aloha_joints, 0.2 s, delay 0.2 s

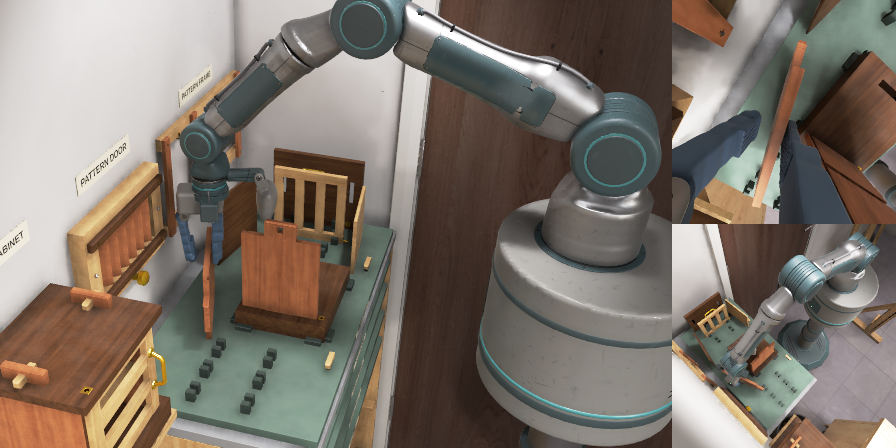R joints -21 64 73 0 43 -113, 654 243 149, 0 0 -100, -72 -69 0, 30. Torso joints 433. Base. Camera -259 1067 967, 51 -68 -52, -78 -62 5
[-0.373, 1.122, 1.274, -0.001, 0.746, -1.965, 0.33, 0.433, 0.000, 0.000, 0.000]

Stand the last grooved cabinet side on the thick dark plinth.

[-0.373, 1.126, 1.265, 0.001, 0.746, -1.966, 0.33, 0.433, 0.000, 0.000, 0.000]
